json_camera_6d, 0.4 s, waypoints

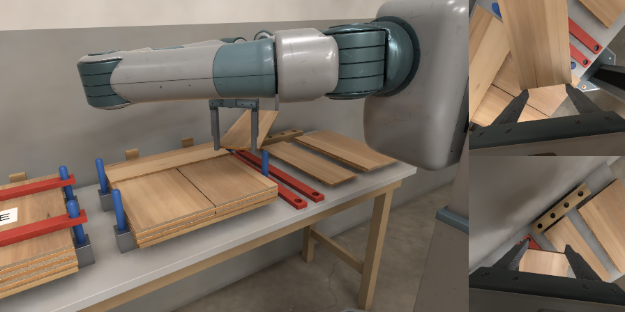R 116 -190 1293, 4 90 43, 96 8 -26, 96. L 2 -26 919, 3 94 35, 96 7 -26, 97. Base. Camera 524, -2 -92 -39
{"right": {"position": [0.116, -0.190, 1.293], "rotation": [0.267, -0.425, 0.865, 0.963, 0.083, -0.256], "gripper": 0.096}, "left": {"position": [0.002, -0.026, 0.919], "rotation": [0.269, -0.342, 0.900, 0.963, 0.071, -0.261], "gripper": 0.097}, "base": [0.000, 0.000, 0.000]}

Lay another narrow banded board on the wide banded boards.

{"right": {"position": [0.088, -0.160, 1.223], "rotation": [0.473, -0.360, 0.804, 0.880, 0.162, -0.446], "gripper": 0.095}, "left": {"position": [-0.110, -0.020, 0.908], "rotation": [0.474, -0.350, 0.808, 0.880, 0.164, -0.445], "gripper": 0.096}, "base": [0.000, 0.000, 0.000]}
